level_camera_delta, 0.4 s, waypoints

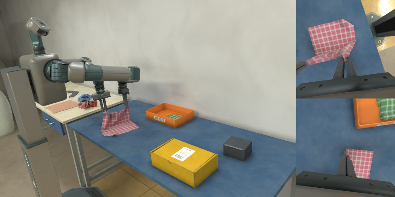R -246 619 1749, 2 100 2, 44 1 -90, 3. L -411 619 1670, 2 100 2, -90 3 -44, 10. Base. Camera 751, -3 31 95, 99 11 0

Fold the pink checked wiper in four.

R478550546499500501499 L478550546499500501495 B500500500
